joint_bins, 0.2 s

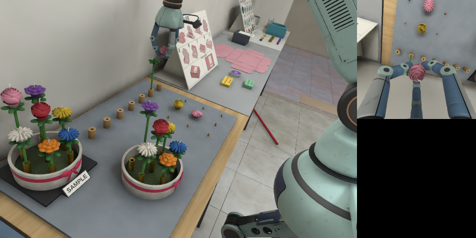R joints 13 30 77 2 64 -90, 545 -131 207, -1 0 -100, 25 97 0, 21, tips 0 -17 146, 17 10 146, -16 9 147. Torso joints 249. Base. Camera 186 638 512, 26 -79 -55, -89 -42 18

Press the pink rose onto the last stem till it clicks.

129 144 94 128 146 128 10 128 128 128 128 128 128 128 128 128 128 128 128 128
